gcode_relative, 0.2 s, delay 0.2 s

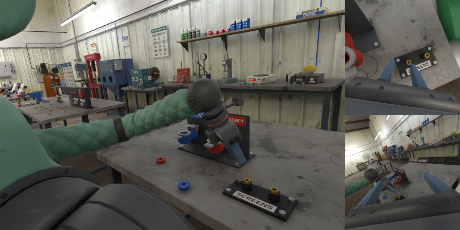R 469 -486 318, 74 67 -7, 66 -74 -11, 110. L 559 -212 104, 32 -31 -90, -72 -69 -2, 42. Camera 5 -366 376, 81 53 -24, 53 -85 -8

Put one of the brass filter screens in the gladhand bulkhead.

T1 G91 G1 X-0.1 Y0.1 Z0.1
T2 G91 G1 X-2.1 Y-7.1 Z-6.4 A0.6 B0.7 C0.4 S41.8
